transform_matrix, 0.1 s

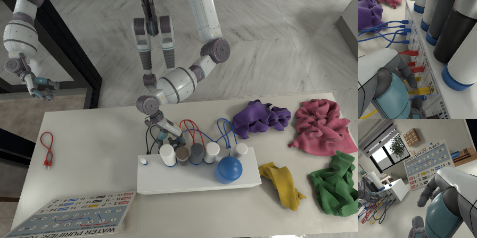R 472 -478 182, 9 90 -42, 98 -1 17, 11, tips 24 36 133, 26 80 136, 9 54 93. L 795 92 89, 61 -17 -77, 2 -97 23, 12, tips 24 -35 133, 26 -81 135, 8 -54 93. Base. Camera 1054 165 970, -43 -2 -90, 5 100 -5
right matrix: -0.153 0.985 0.085 0.472 0.433 -0.011 0.901 -0.478 0.888 0.175 -0.424 0.182; gripper: 0.011; thumb: 0.024 0.036 0.133; index: 0.026 0.080 0.136; middle: 0.009 0.054 0.093
left matrix: 0.789 0.016 0.615 0.795 0.155 -0.973 -0.173 0.092 0.595 0.232 -0.769 0.089; gripper: 0.012; thumb: 0.024 -0.035 0.133; index: 0.026 -0.081 0.135; middle: 0.008 -0.054 0.093
base: 0.000 0.000 0.000

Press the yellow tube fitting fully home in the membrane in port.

right matrix: -0.153 0.985 0.085 0.473 0.433 -0.011 0.901 -0.478 0.888 0.175 -0.424 0.182; middle: 0.009 0.054 0.092
left matrix: 0.783 0.042 0.621 0.795 0.179 -0.971 -0.160 0.093 0.596 0.237 -0.767 0.087; gripper: 0.011; index: 0.026 -0.082 0.135
